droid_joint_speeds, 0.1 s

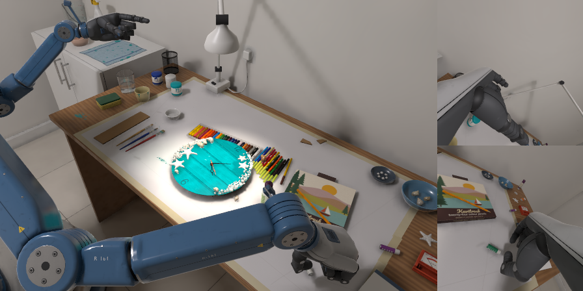R joints -6 59 35 68 52 -65 -2, 517 -999 803, -1 2 -100, 81 -58 -1, 14, tips 25 42 154, 25 91 157, 9 62 105, -14 57 93, -30 55 84. L joints 21 19 -15 118 44 -41 81, 762 35 1083, 26 -97 0, -96 -26 2, 99, tips 21 16 175, 22 -148 176, 9 -62 105, -14 -57 94, -30 -55 84. Torso joints 320. Camera 37 -1117 1551, 56 53 -64, 68 -73 0

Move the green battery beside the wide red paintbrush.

[0.03, -0.10, -0.11, 0.01, -0.02, 0.10, -0.04, 0.90, 0.000, 0.000, 0.000, 0.000, 0.000, 0.000, 0.000, 0.000, 0.000, 0.000, 0.000, 0.000, 0.000, 0.000, 0.000, 0.00, 0.00, 0.00, 0.01, 0.00, 0.00, 0.00, 0.27, 0.000, 0.000, 0.000, 0.000, 0.000, 0.000, 0.000, 0.000, 0.000, 0.000, 0.000, 0.000, 0.000, 0.000, 0.000, 0.000]
